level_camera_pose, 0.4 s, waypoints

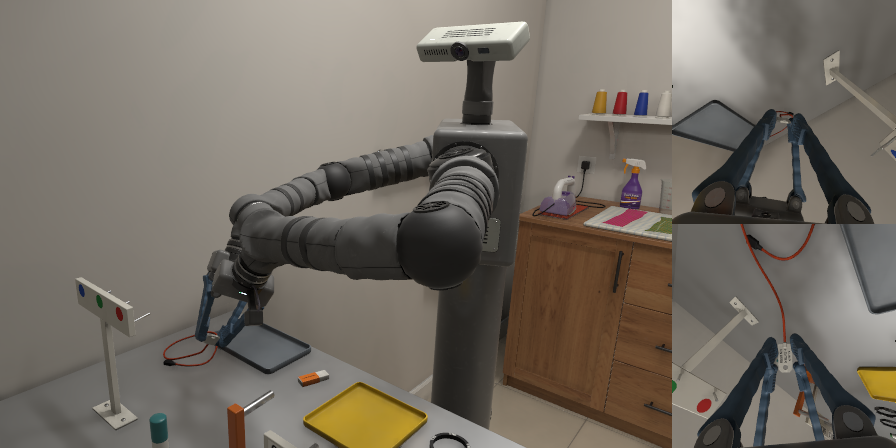R -237 481 905, -28 82 -49, 84 46 28, 20. L -221 461 875, -47 84 27, -88 -41 -24, 25. Camera 593, 0 27 96, 100 -1 0
R441620476472582451584546528020 L445615469453584527412459476025

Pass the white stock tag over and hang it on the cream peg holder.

R441620476472582451584546528036 L445615469454585527412460476000
